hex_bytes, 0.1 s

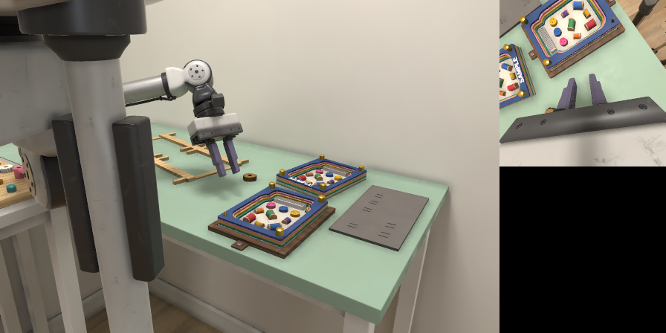R -44 304 803, 32 84 -44, -82 1 -58, 25. Base. Camera 371, 0 35 94, 100 -1 0

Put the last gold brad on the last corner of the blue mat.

7459007A17D6782848C68800800800
